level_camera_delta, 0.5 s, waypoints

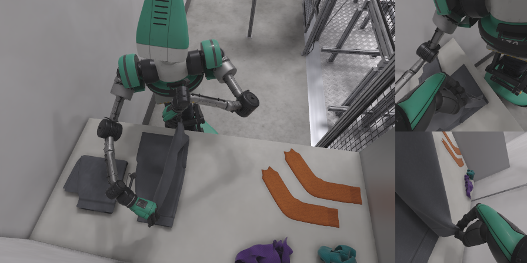R -276 1017 146, 5 91 -42, 98 -12 -14, 1, tips 15 35 125, 22 51 126, 8 51 127, -12 47 122, -28 49 109. L -167 886 569, 20 98 -3, 96 -21 -19, 0, tips 16 -40 124, 22 -53 126, 4 -54 126, -13 -48 122, -28 -49 110. Base. Camera 1950, -7 87 49, 100 8 0

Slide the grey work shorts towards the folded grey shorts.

R492513501499497494499t505540478i497476488m496486493r500501500l500501500 L463543508498500492500t505463479i496522489m500511494r500500500l500500500 B500500500
